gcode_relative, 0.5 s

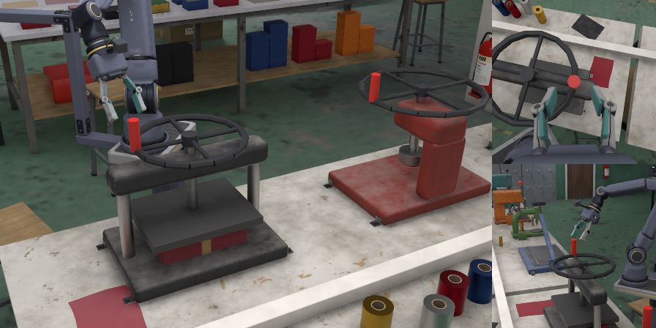R 354 91 401, 29 50 -82, 86 -50 0, 60. Camera 1454 717 934, -84 -27 -47, -31 95 1

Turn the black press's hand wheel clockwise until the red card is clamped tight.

G91 G1 X13.1 Y21.7 Z-43.4 A-0.5 B0.4 C-0.4 S35.9
